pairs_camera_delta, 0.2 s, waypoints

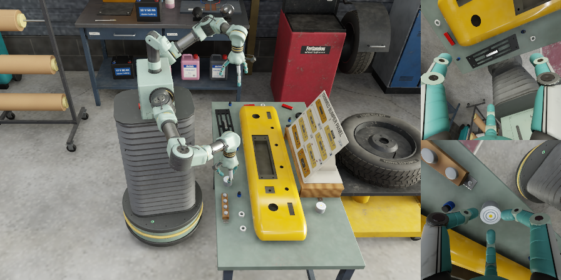R 86 181 1836, -2 76 65, -19 -64 74, 44, tips 0 -33 142, 25 14 139, -25 14 139. L 135 -347 1994, -2 76 65, 19 64 -74, 142, tips 0 82 147, 71 -41 147, -71 -41 147. Base. Camera 1382, 2 -76 -65

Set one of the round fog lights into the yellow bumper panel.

R: position x=+0 y=+0 z=+0 grip=+18 thumb thumb_x=+0 thumb_y=-7 thumb_z=-1 index index_x=+9 index_y=+5 index_z=+2 middle middle_x=-9 middle_y=+5 middle_z=+2
